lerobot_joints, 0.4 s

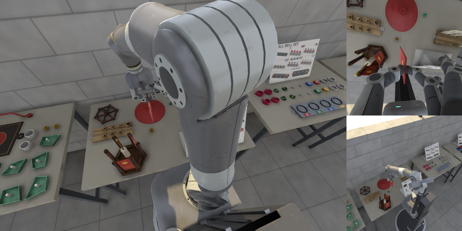R joints -55 8 -41 111 -24 77 82, 491 97 1173, 1 -12 -99, 4 -99 12, 0, tips 0 -10 175, 30 95 176, 0 10 177, -30 95 176. Torso joints 822. Base. Camera 9 133 1681, 55 -19 -81, -33 -95 0
{"j1.pos": -54.8, "j2.pos": 7.7, "j3.pos": -40.7, "j4.pos": 110.6, "j5.pos": -23.8, "j6.pos": 76.6, "j7.pos": 81.6, "grip.pos": 0, "thumb_x.pos": 0.0, "thumb_y.pos": -9.7, "thumb_z.pos": 175.0, "index_x.pos": 30.3, "index_y.pos": 94.7, "index_z.pos": 176.2, "middle_x.pos": 0.0, "middle_y.pos": 9.5, "middle_z.pos": 177.2, "ring_x.pos": -30.3, "ring_y.pos": 95.0, "ring_z.pos": 176.5, "t1.pos": 821.8, "forward.pos": 0.0, "left.pos": 0.0, "turn_left.pos": 0.0}

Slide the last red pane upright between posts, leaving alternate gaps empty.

{"j1.pos": -65.7, "j2.pos": 12.3, "j3.pos": -40.9, "j4.pos": 105.3, "j5.pos": -20.8, "j6.pos": 82.4, "j7.pos": 103.7, "grip.pos": 0, "thumb_x.pos": 0.0, "thumb_y.pos": 14.1, "thumb_z.pos": 162.1, "index_x.pos": 30.3, "index_y.pos": 94.3, "index_z.pos": 176.4, "middle_x.pos": 0.0, "middle_y.pos": -26.8, "middle_z.pos": 154.9, "ring_x.pos": -30.3, "ring_y.pos": 94.9, "ring_z.pos": 176.5, "t1.pos": 821.5, "forward.pos": 0.0, "left.pos": 0.0, "turn_left.pos": 0.0}
